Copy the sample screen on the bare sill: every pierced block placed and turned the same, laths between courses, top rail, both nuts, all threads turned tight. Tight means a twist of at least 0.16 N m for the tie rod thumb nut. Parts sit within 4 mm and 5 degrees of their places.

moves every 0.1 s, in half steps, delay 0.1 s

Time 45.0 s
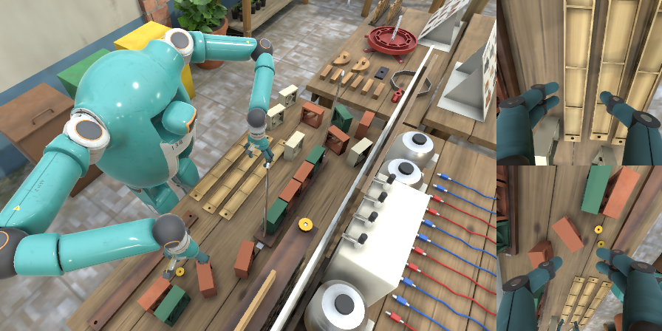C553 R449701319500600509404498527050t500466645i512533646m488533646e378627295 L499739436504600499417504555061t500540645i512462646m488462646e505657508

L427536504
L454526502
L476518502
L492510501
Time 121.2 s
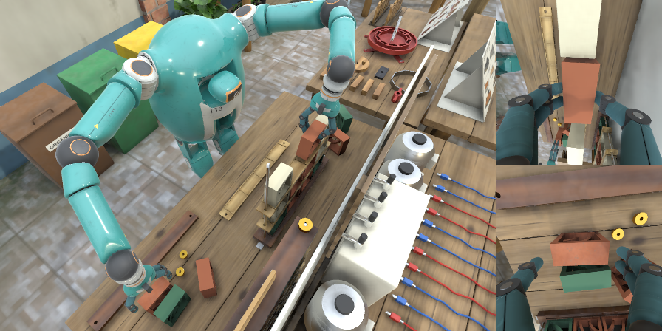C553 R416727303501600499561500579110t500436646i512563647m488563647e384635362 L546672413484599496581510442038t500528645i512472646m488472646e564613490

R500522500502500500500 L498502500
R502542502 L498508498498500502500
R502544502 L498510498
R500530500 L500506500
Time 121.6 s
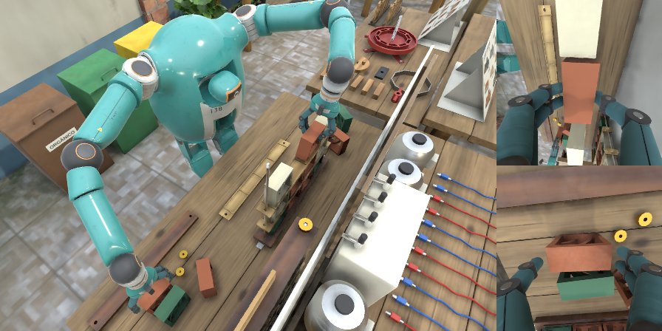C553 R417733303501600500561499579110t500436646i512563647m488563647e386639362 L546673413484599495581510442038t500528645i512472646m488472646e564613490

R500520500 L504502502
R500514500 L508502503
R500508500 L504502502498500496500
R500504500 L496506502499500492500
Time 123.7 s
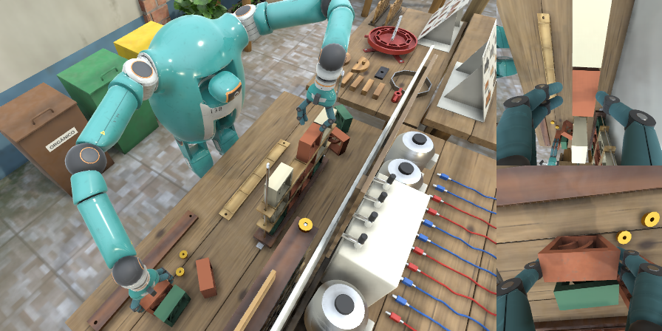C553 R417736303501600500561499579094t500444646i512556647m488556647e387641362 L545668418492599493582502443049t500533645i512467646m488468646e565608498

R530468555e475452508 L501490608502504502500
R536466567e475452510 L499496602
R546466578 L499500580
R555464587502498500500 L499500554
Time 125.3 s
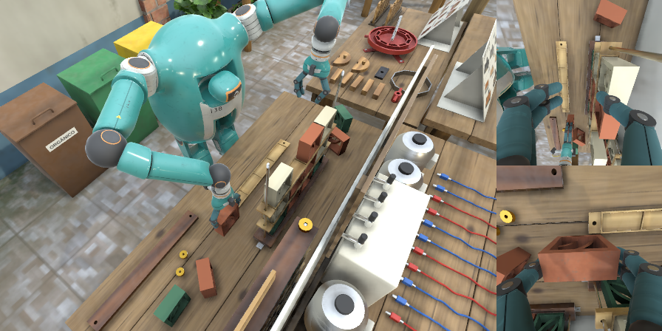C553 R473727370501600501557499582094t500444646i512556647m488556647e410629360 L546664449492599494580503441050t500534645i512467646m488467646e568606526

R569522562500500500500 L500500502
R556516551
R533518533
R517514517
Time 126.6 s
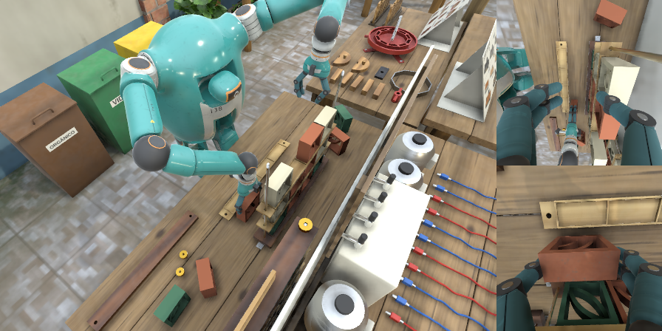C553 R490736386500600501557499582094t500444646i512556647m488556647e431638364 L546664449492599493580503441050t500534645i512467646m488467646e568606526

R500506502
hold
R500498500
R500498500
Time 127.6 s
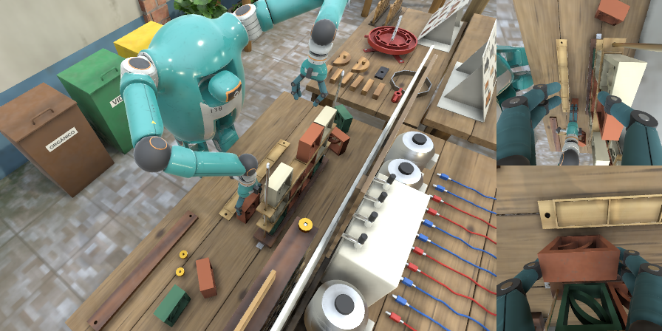C553 R490737386500600501557499582096t500443646i512557647m488556647e431639364 L543667447492599494580503441054t500536645i512465646m488465646e568607523

R500478500t500497500i500504500m500504500 L421558441
R496466498500502500500t500490500i500509500m500509500 L417566437
R487452491500512498500t500491500 L421566433500498500500
R474446480498522498500 L425568432
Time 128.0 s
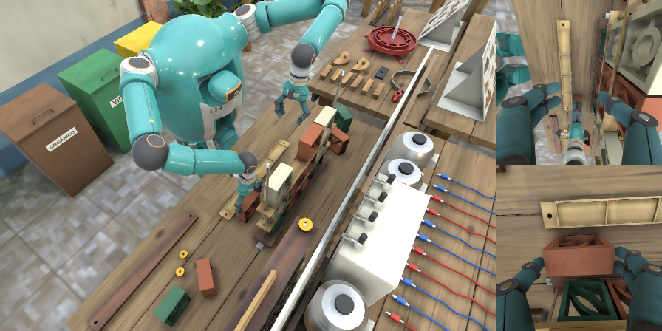C553 R490734386500600501557499582103t500440646i512560647m488560647e430636364 L529677436492600494580503441055t500537645i512464646m488464646e567609503

R449446460498532496500e433454486 L430570428e467532395
R430448444498540496500 L434572426
R414454430498540496500 L440574423498498500500
R406458422496538496500 L442574421
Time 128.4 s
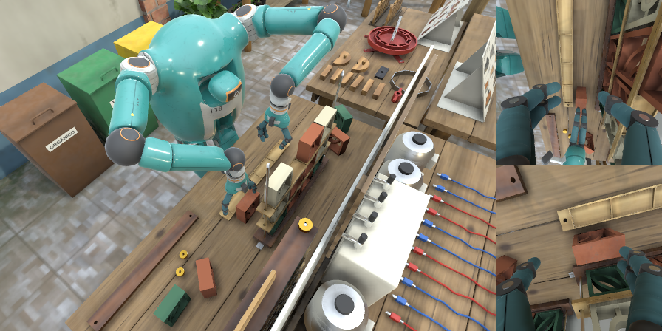C553 R480722378503600499574498567118t500432646i512567647m488567647e415627361 L512694419492600495581503441055t500537645i512464646m488464646e560617480

R402464420496534498500 L447574419
R402466420498528498500e394470519 L449576419
R402468420498524498500 L451574420
R405468418498522498500 L453572420
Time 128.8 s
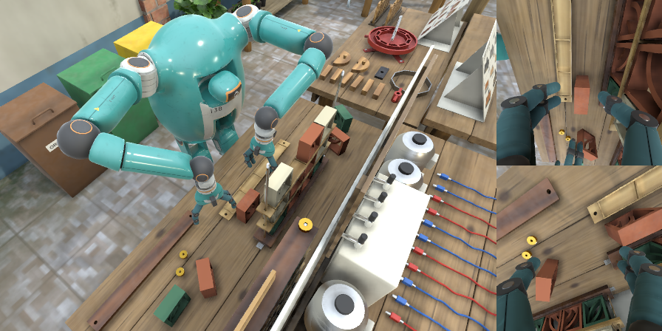C553 R460714361506600496588496546119t500431646i512567647m488567647e390620363 L499711402492600495582503442055t500537645i512464646m488464646e548629462

R408470424498522500500 L460562430
R418472431496520500500 L468550445500498500500
R438478447496518500500 L483536464
R461486465498514500500 L491522483
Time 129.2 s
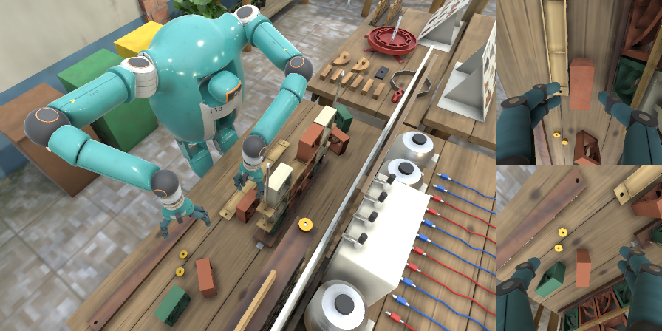C553 R442708346507600494594496533119t500431646i512567647m488567647e372617369 L491723388492600495582503442055t500537645i512464646m488464646e532642451

R481494482 L499512494
R495498494
hold
hold
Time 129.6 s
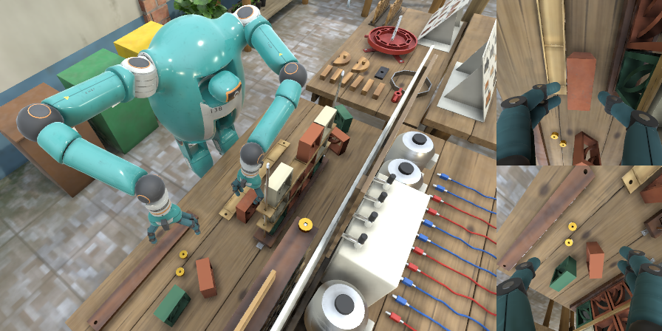C553 R435705339507599492597496526119t500431646i512567647m488567647e368617371 L489728385492600495582503443055t500537645i512464646m488464646e529644449

hold
L500508500
L500520500
L500526500
L500526498498498498500
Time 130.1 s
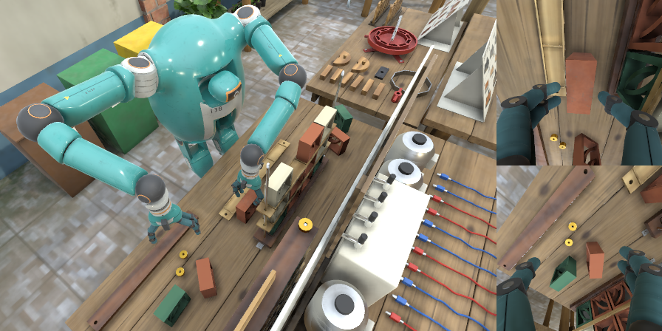C553 R435705339507599492597496526119t500431646i512567647m488567647e369617371 L489730385492600495582503443055t500537645i512464646m488464646e529646449

L498520500
L498514500500500500500
hold
L502502500
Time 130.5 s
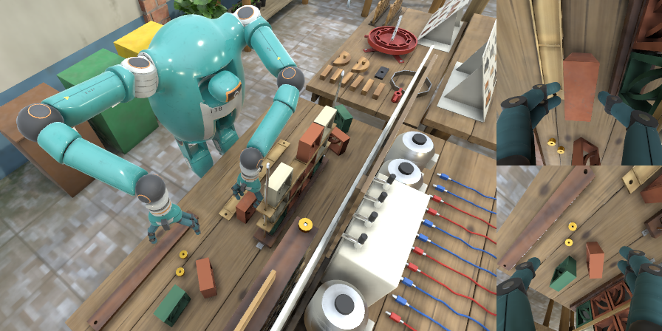C553 R435705339507599492597496526119t500431646i512567647m488567647e369617371 L489734385493600494582503443055t500537645i512464646m488464646e528648449

hold
L500500500
Lt500496500i500504500m500504500
Lt500488500i500512500m500512500
L500502500
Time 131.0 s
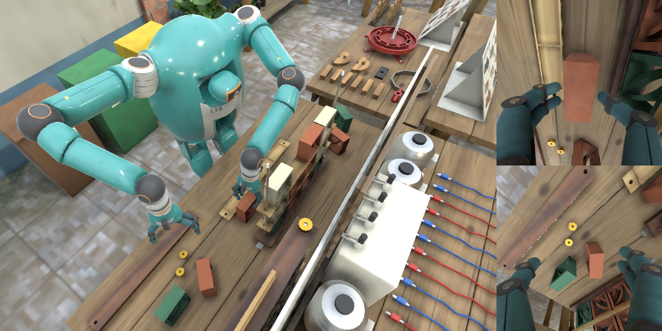C553 R435705339507599492597496526119t500431646i512567647m488567647e369617371 L489734385493600494582503443054t500536645i512465646m488465646e528649449

Lt500497500i500502500m500502500
L500504500t500491498i500506499m500506499
Lt500483494i500513496m500513496
L500504500t500478492i500517495m500517495
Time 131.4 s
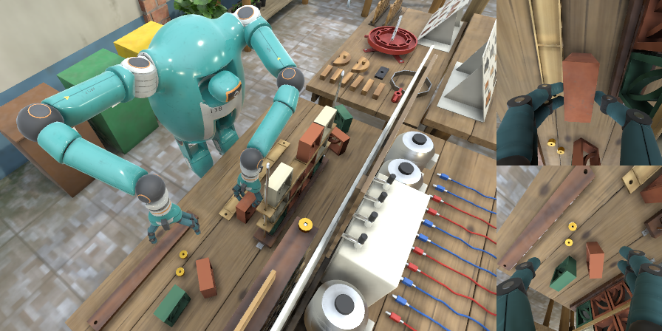C553 R435705339507599492597496526119t500431646i512567647m488567647e369617371 L489735385493600494582502443040t500529645i512471646m488471646e528649449

L500500500t500480493
L500494500t500478493i500518496m500518496
L500476500500504500500i500518495m500518495
L500454500500512500500
L502434500500526500500
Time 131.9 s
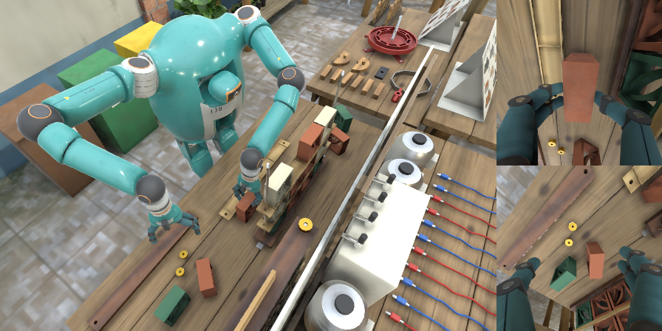C553 R435705339506599492597496526119t500431646i512567647m488567647e369617371 L489733385493600494582503442038t500528645i512472646m488472646e528648449

L500422500500540500500
L502408500500552500500
L502398500500560500500
L504390502500568500500
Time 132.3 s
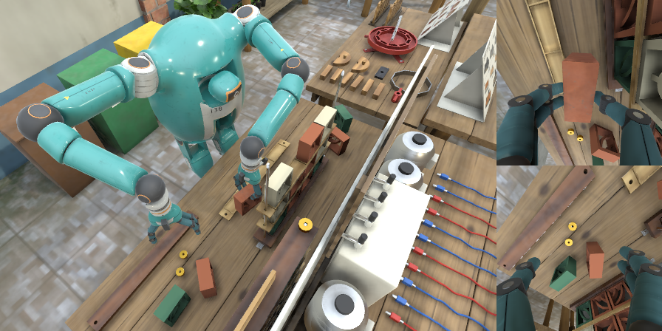C553 R435705339507599492597496526119t500431646i512567647m488567647e369617371 L489717385492600496563502422038t500528645i512472646m488472646e531639450

L504382504500574500500
L507378507502580500500
L509378509502586500500
L513378511500592500500
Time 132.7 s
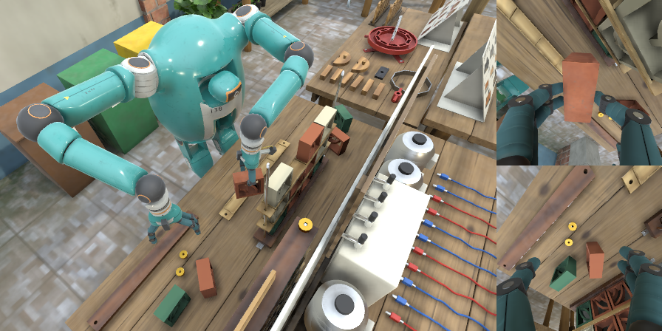C553 R435705339507599492597496526119t500431646i512567647m488567647e369617371 L490692386491600501514503401038t500528645i512472646m488472646e532626451

L517378513500596500500
L523382516500600500500
L529386518500604500500
L539394519502606498500
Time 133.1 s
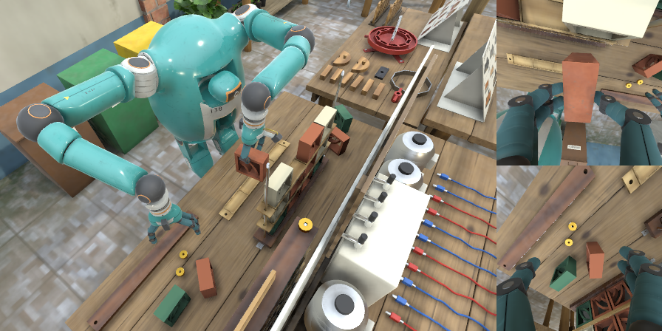C553 R435705339507599492597496526119t500431646i512567647m488567647e369617371 L493670389494600506454502411038t500528645i512472646m488472646e531615453

L551406518502604498500e498446520
L569430512500602500500e508456523
L586454503500600500500e518476522
L597478498502600500500e520484522
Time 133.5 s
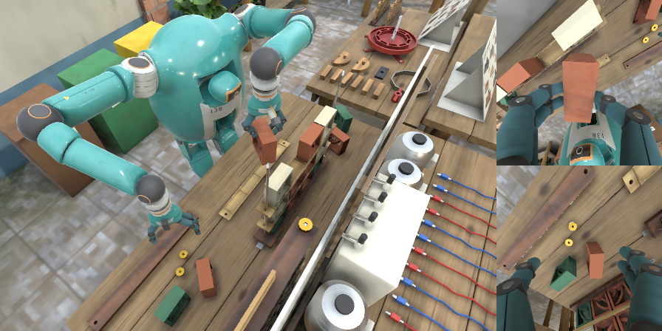C553 R435705339507599492597496526119t500431646i512567647m488567647e369617371 L502648393500600509405503468038t500528645i512472646m488472646e532605456

L595494496502594500500e524494520
L579496497500578500500e523500518
L558502497500558498500
L536508499500536498500
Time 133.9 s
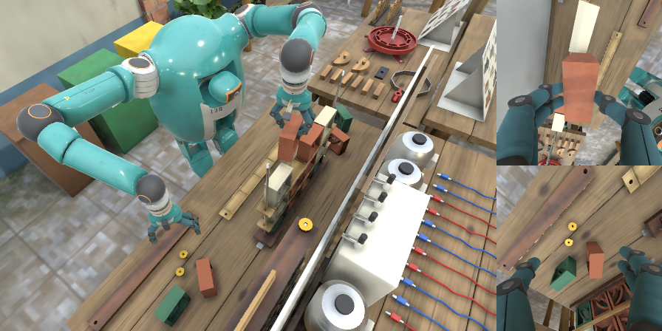C553 R435705339507599492597496526119t500431646i512567647m488567647e368617371 L524644393506600507409502542038t500528645i512472646m488472646e537603460

L516510499500518500500
hold
hold
hold
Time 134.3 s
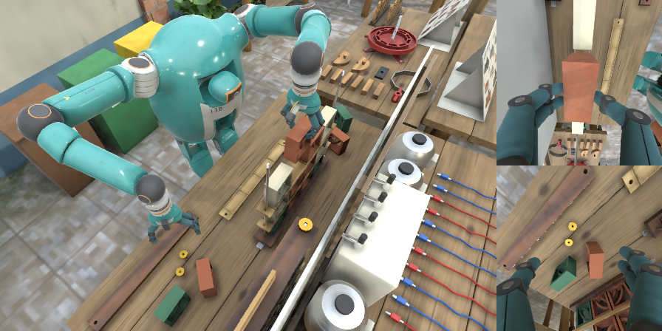C553 R435705339506599492597496526119t500431646i512567647m488567647e369617371 L529646392507600506418503557038t500528645i512472646m488472646e539605461

L500498500
hold
L500504500
L498510502500498500500
L498518502
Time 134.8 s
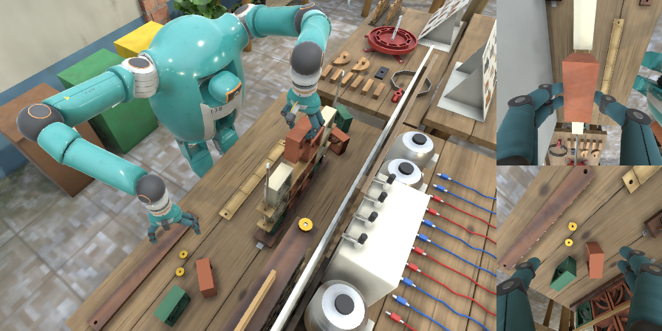C553 R435705339507599492597496526119t500431646i512567647m488567647e369617371 L529647392507600505418503557038t500528645i512472646m488472646e539605461

L498526500
L498536500
L498544502498500500500
L498550504494500498500
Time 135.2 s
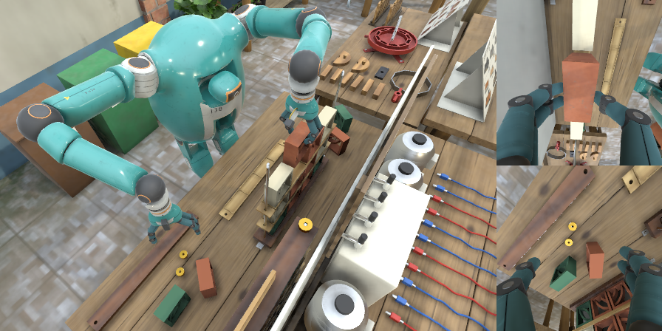C553 R435705339507599492597496526119t500431646i512567647m488567647e369617371 L529652392507600506417503556038t500528645i512472646m488472646e541608461

L498554504492500497500
L496554504494498498500
L496548504494498496500
L496538504494500496500
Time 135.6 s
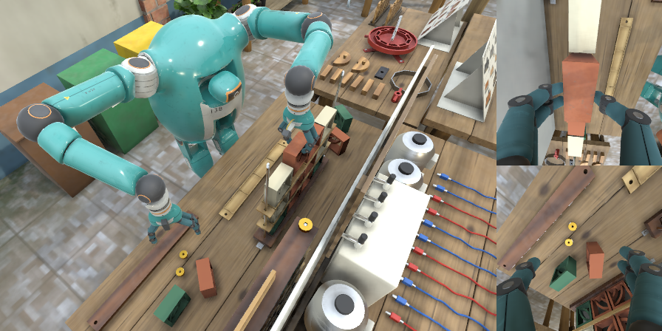C553 R435705339507599492597496526119t500431646i512567647m488567647e369617371 L528665393509600502417507555038t500528645i512472646m488472646e545613463

L498526504494500498500
L500512502
L500502500
hold
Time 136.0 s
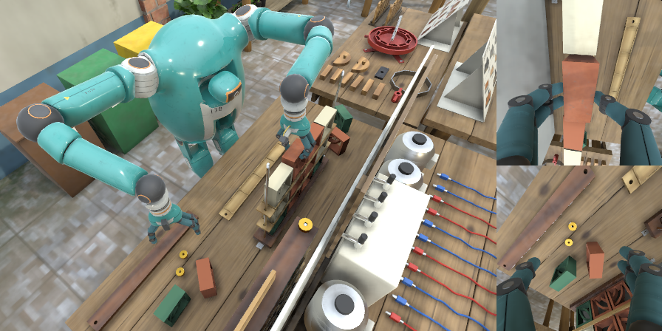C553 R435705339507599492597496526119t500431646i512567647m488567647e369617371 L528671393511599498417511555038t500528645i512472646m488472646e548616465

hold
L498502502
L500506502
L500508500
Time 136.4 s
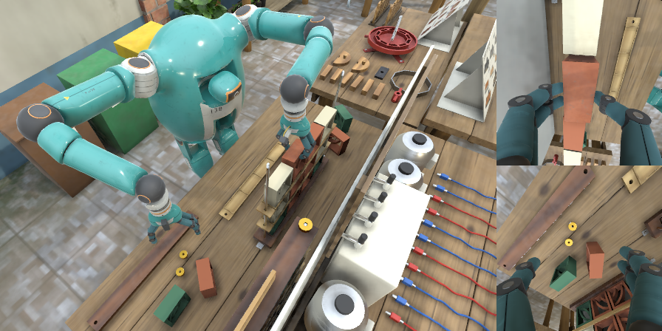C553 R435705339507599492597496526119t500431646i512567647m488567647e369617371 L528671393511599498417511555038t500528645i512472646m488472646e548616465

L500506500
L498504504
L499500508
L502500504504502502500
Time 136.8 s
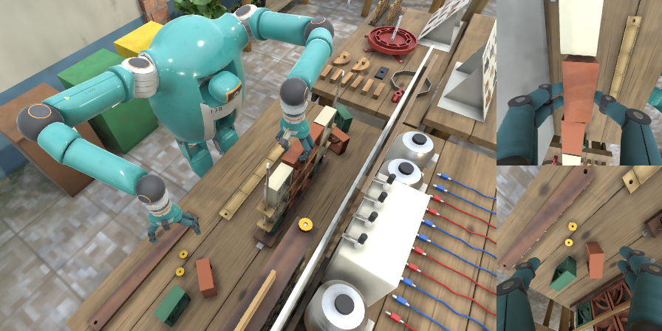C553 R435705339506599492597496526119t500431646i512567647m488567647e369617371 L528673393511599498417510555038t500528645i512472646m488472646e548617465

L502504498508502505500
L503508490509502507500
L505508488509502507500
L503504492
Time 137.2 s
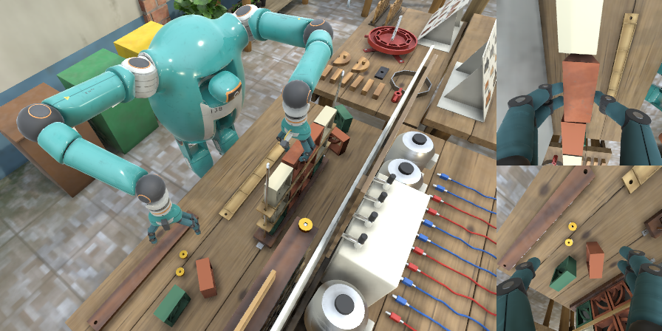C553 R435705339506599492597496526119t500431646i512567647m488567647e369617371 L528675393508600502418506556038t500528645i512472646m488472646e547618463

hold
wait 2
L500502498t500484495i500514497m500514497
Lt500494499i500505499m500505499
L500500500t500501500i500499500m500499500
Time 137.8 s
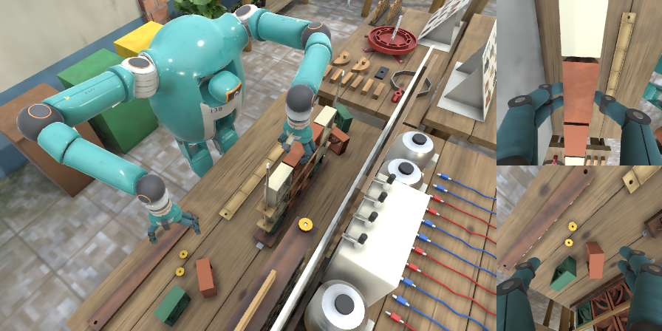C553 R435705339506599492597496526119t500431646i512567647m488567647e369617371 L529675392507600505418503557038t500528645i512472646m488472646e546619462

L500496500t500502500i500498500m500498500
L500484500t500503500i500497500m500497500
L498472502t500504500i500496500m500496500
L491464509t500512500i500489500m500489500
L480464522
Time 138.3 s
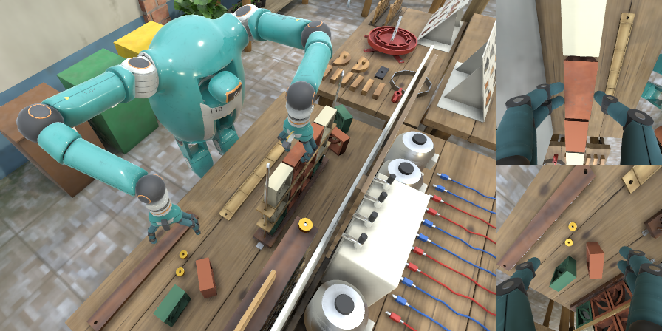C553 R435705339506599492597496526119t500431646i512567647m488567647e369617371 L529672392507600505418503557045t500531645i512469646m488469646e546617462

L458466541t500508500
L439478553498500502500
L435508559
L437542559498500504500
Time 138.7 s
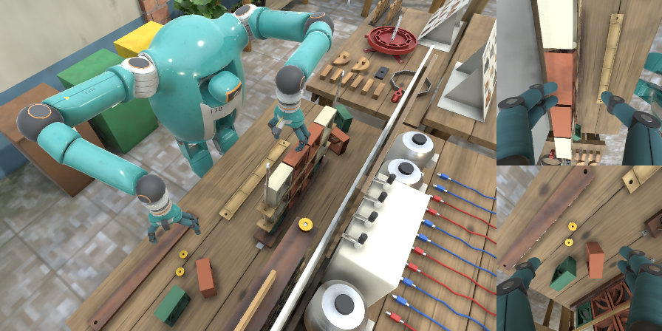C553 R435705339507599492597496526119t500431646i512567647m488567647e369617371 L522666399507600504418503557064t500541645i512460646m488460646e548613466

L445572554e521524516
R500500500 L456590548498500502500
L464604543498500502500
L471616540
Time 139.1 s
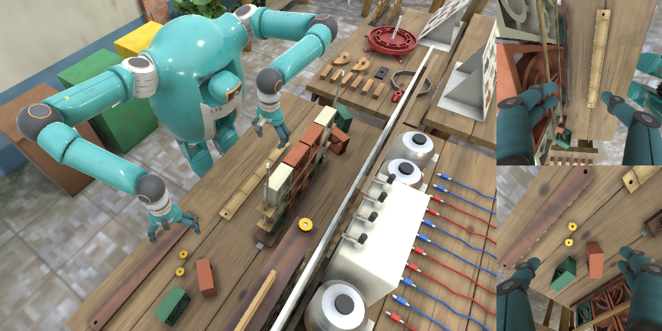C553 R435705339507599492597496526119t500431646i512567647m488567647e369617371 L509679412506600501418504557065t500542645i512459646m488459646e552617469

L477620536498500502500
L479620534
L483622533498502502500
L486622529498502504500
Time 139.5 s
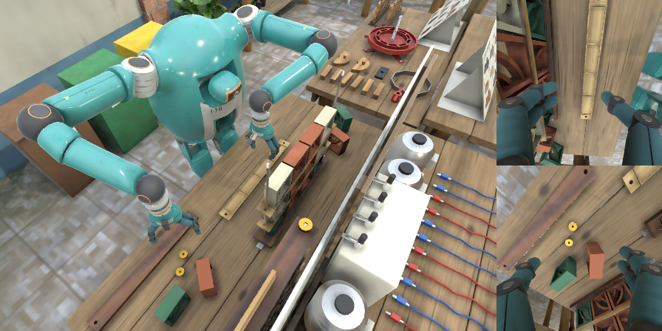C553 R435705339506599492597496526119t500431646i512567647m488567647e369617371 L503705419505600500418504557065t500542645i512459646m488459646e555631469

L488624529e498572502
L488622529498500502500
L490612525
L492596519
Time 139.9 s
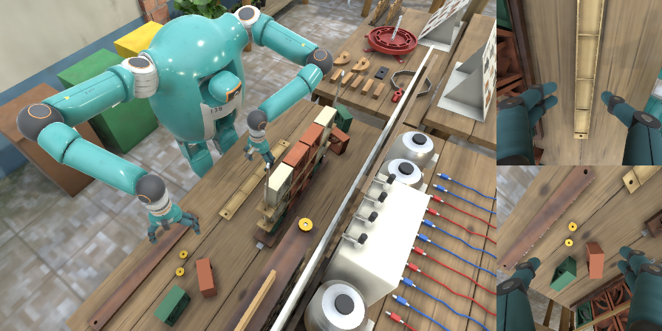C553 R435705339506599492597496526119t500431646i512567647m488567647e369617371 L500731426503600499418503557065t500542645i512459646m488459646e554647469

L495570514498500500500
L497542508
L500520504
hold
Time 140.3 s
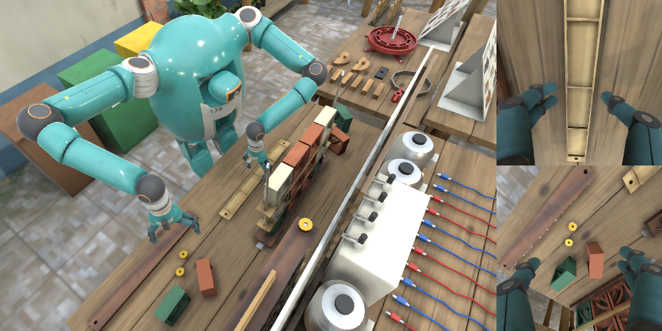C553 R435705339507599492597496526119t500431646i512567647m488567647e368617371 L499747428504600498418504557065t500542645i512459646m488459646e552658470

hold
hold
L502510500
L504520500498500502500
L502526500
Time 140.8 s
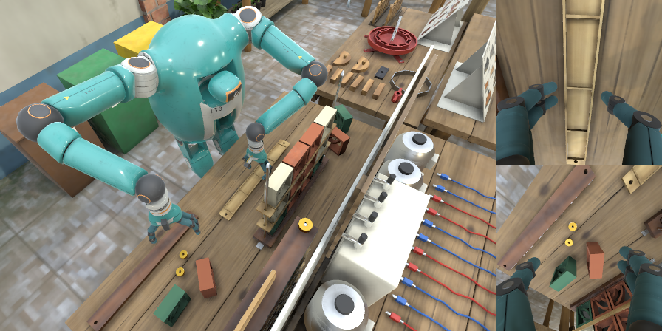C553 R435705339507599492597496526119t500431646i512567647m488567647e369617371 L500749429504600498418504557065t500542645i512459646m488459646e552659471

L502524500
L498520500
L500514498
hold
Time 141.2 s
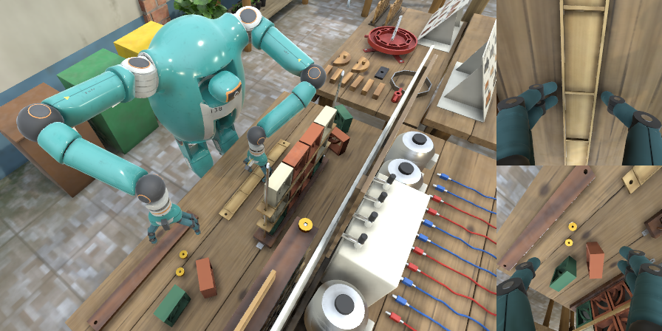C553 R435705339506599492597496526119t500431646i512567647m488567647e369617371 L500754429503600497418504557065t500542645i512459646m488459646e551662472

hold
hold
R511510489t500509500i500492500m500492500 L500502502t500491500i500508500m500508500
R524524474500502500500t500512500i500489500m500489500 Lt500498500i500502500m500502500
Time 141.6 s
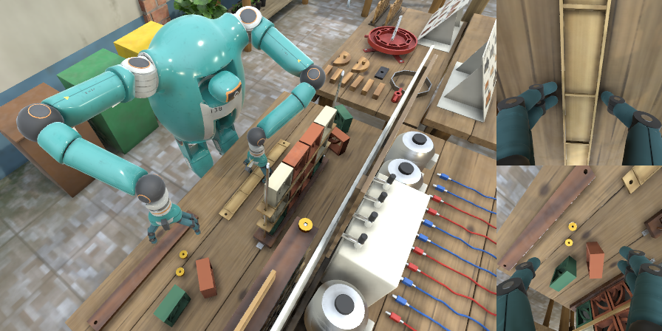C553 R435705339507599492597496526119t500431646i512567647m488567647e369617371 L500755429503600497418504557065t500542645i512459646m488459646e551662472

R540540457t500511500i500489500m500489500e557516471 L500504500t500490499i500507500m500507500
R551552446t500507500i500489500m500489500e573524466 Lt500495500i500505500m500505500
R557560439t500505500i500489500m500489500 L500502500
R558564437t500504500i500489500m500489500 L500502500t500502500i500501500m500505500
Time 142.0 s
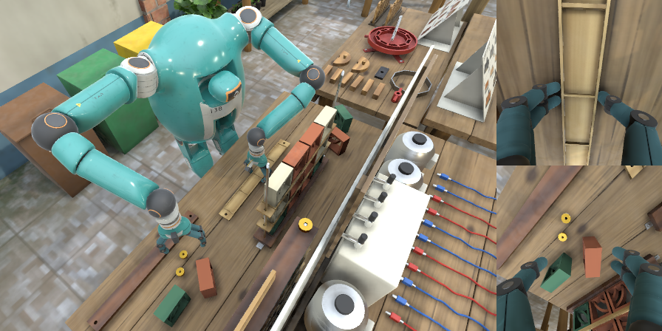C553 R441711332506600492597496525097t500443646i512557647m488556647e380620365 L500755429503600497418504557054t500536645i512464647m488464646e551663472

R551556444t500506500i500489500m500489500 L500500500t500492499i500506499m500506499
R540544457t500507500i500489500m500489500 L500494500t500483496i500513498m500512498
R524530474t500508500i500495500m500495500 L500480500t500475493i500518496m500517496
R511518487t500509500i500495500m500495500 L502460498
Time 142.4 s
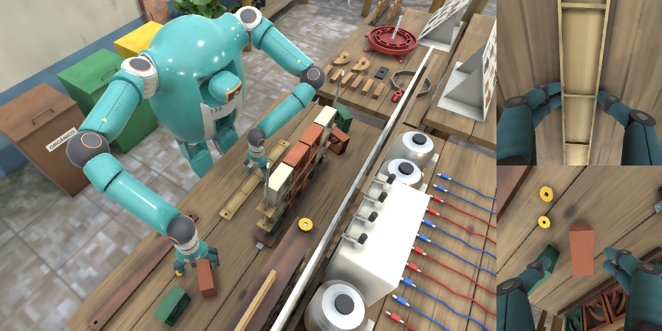C553 R453725319506600493597496525075t500450646i512542647m488542647e396631360 L500755429503600497418504557049t500533645i512467646m488467647e551662472

R504510494t500509500i500496500m500496500 L508436495t500476493i500519496m500519496
Rt500508500 L515412491
Rt500503499i500494499m500494499 L521390488
Rt500502500i500499500m500499500 L523376486
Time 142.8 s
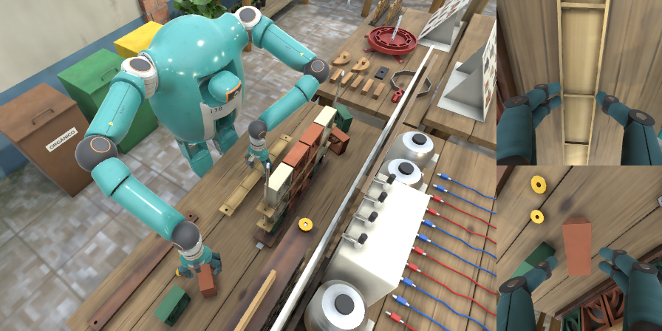C553 R455727317506599492597496525062t500459646i512538647m488537647e398633360 L501745428503600497418504557048t500532645i512467646m488467646e554654472

Rt500502500 L521370486
Rt500502500 L521368486
Rm500501500 L523370486
L523370486
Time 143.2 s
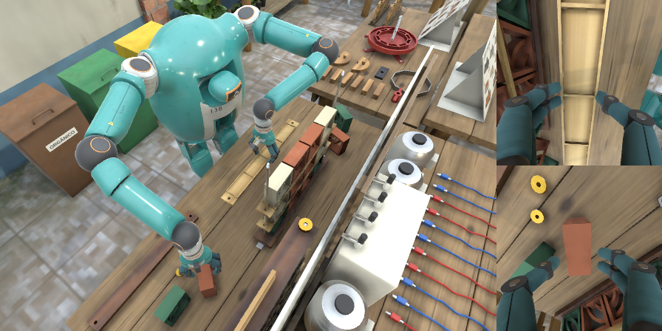C553 R455727317507599492597496525056t500462646i512536647m488535647e398633360 L506714425502600497418504557048t500532645i512467646m488467647e559636475

L521368484502500498500
L521368484
L521368484e493426515
L522370482e489430515
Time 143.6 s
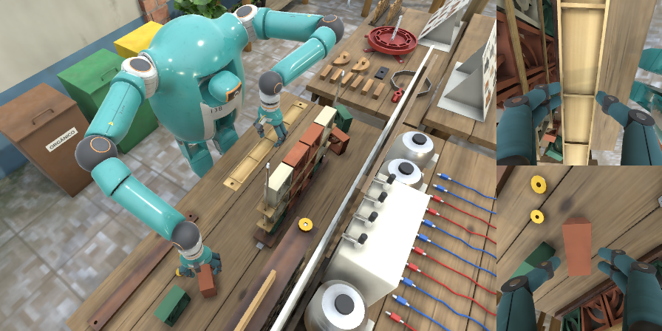C553 R455727317506599492597496525056t500463646i512536647m488536647e398633360 L510689422503600497418504557048t500532645i512467646m488467647e560620479

L524370480e485436511
L528372478e483442509
L534376475e480448502
L541378467e474452496
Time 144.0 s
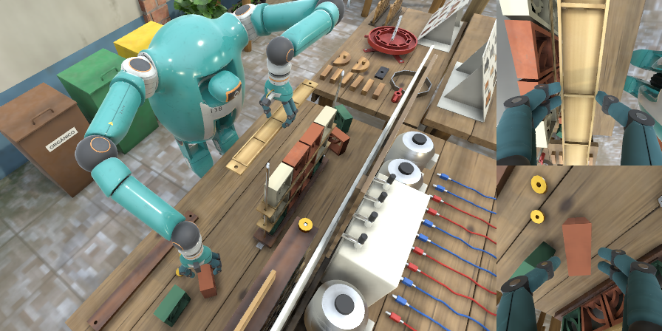C553 R455728317506599492597496525056t500463646i512536647m488536647e398633360 L516658418502600498418503557048t500532645i512467646m488467647e557606481

L554396458
L564416453
L568444452e469474481
L562470457e471478482
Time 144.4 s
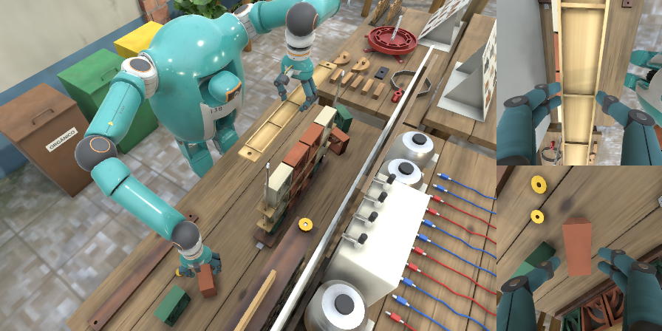C553 R455727317506599492597496525056t500463646i512536647m488536647e398633360 L527635410502600498418503558048t500532645i512467646m488467647e551598479

L545492470e483492485
L523506484
L509508493
hold
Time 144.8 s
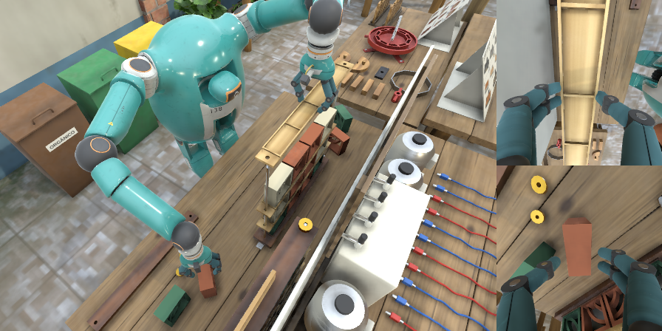C553 R455728317506599492597496525056t500463646i512536647m488536647e398633360 L536632404502600498418503558048t500532645i512467646m488467647e547596476

hold
hold
R500512500 L500504500
R500522500 L500510500498500502500
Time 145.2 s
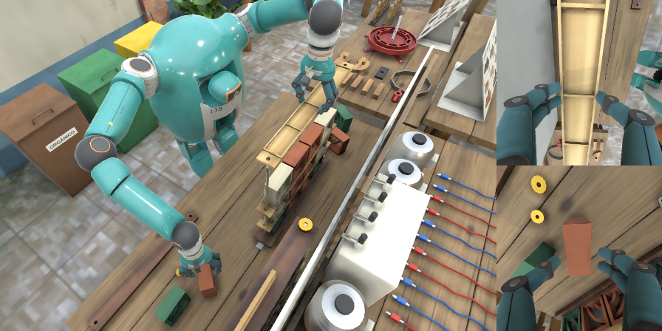C553 R455727317506599492597496525056t500463646i512536647m488536647e398633360 L536632403502600498418503558048t500532645i512467646m488467647e547596475

R498528502 L500514500
R498526500 L500514502
R500520498 L498518502
R500514500 L500524500
